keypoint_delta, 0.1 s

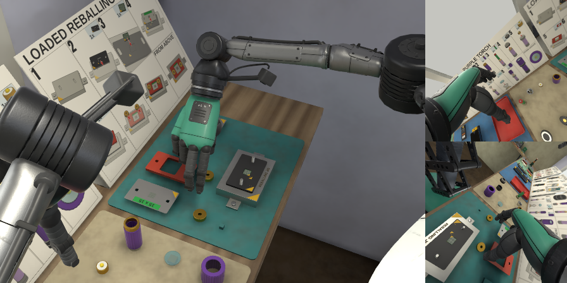R 1 621 596, -1 100 0, -27 0 -96, 87, tips 15 -4 124, 23 98 126, 6 98 125, -10 41 66, -22 39 60. L -186 406 287, 0 100 0, 88 0 -48, 96, tips 15 12 123, 21 -106 124, 4 -106 125, -13 -107 122, -28 -104 102. Base. Camera 1508, 2 68 73, 100 -3 0

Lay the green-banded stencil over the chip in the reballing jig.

R484499495532502490459500514t500500500i500500500m500500500r500500500l500500500 L500500500 B500500500
